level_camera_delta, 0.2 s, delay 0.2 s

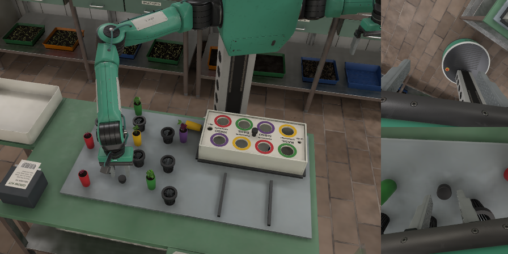R -239 1042 758, 1 100 0, -100 1 -2, 41. L 664 772 1130, 0 100 0, -99 0 -17, 110. Base. Camera 1110, 1 73 69, 100 -1 0

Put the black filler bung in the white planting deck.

R499503500500500500500 L500500500500500500500 B500500500
